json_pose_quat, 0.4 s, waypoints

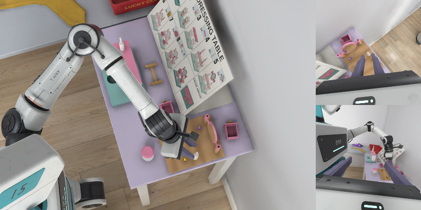R 308 -92 1055, -4 99 -17, 100 4 -1, 128. L 530 135 884, 38 -15 -91, -37 -93 0, 27. Base. Camera 379 -181 2350, 5 31 -95, 99 -16 0
{"right": {"position": [0.308, -0.092, 1.055], "rotation": [0.467, -0.531, -0.548, -0.446], "gripper": 0.128}, "left": {"position": [0.530, 0.135, 0.884], "rotation": [0.039, 0.961, -0.186, 0.203], "gripper": 0.027}, "base": [0.000, 0.000, 0.000]}

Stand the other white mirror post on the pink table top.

{"right": {"position": [0.308, -0.092, 1.054]}, "left": {"position": [0.548, 0.128, 0.827], "rotation": [0.040, 0.960, -0.186, 0.204]}}
